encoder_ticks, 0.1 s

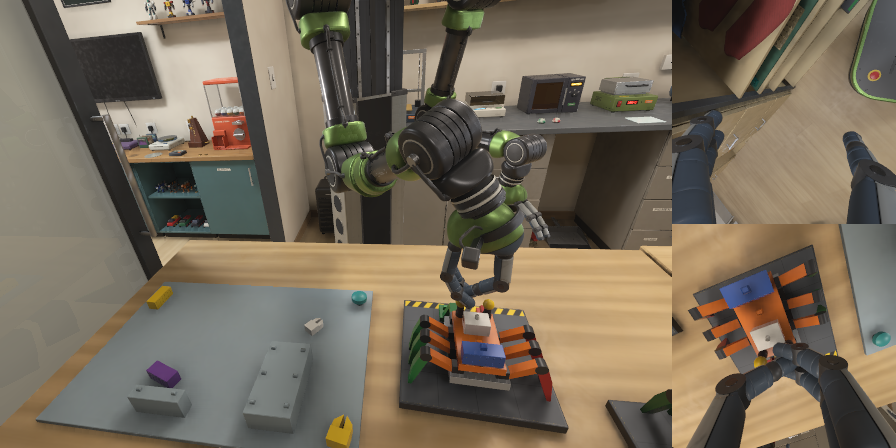R joints 7 16 103 25 -90 142, 582 -242 970, -3 -3 -100, -80 -60 5, 0, tips 0 6 137, 12 -3 142, -12 -1 143. L joints 0 -25 117 0 -107 0, 331 222 798, 42 0 -91, -91 0 -42, 126, tips 0 75 145, 12 -74 147, -12 -74 147. Torso joints 672. Base. Camera 841 -559 1312, -80 35 -48, 44 89 -8
2132,2226,3226,2331,1021,3666,0,0,6,137,12,-3,142,-12,-1,143,2049,1765,3375,2049,832,2049,126,0,75,145,12,-74,147,-12,-74,147,672,0,0,2048

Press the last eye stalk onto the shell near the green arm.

2141,2224,3253,2333,992,3674,0,0,21,125,12,-17,133,-12,-16,134,2049,1764,3377,2049,831,2048,126,0,75,145,12,-74,147,-12,-74,147,672,0,0,2048
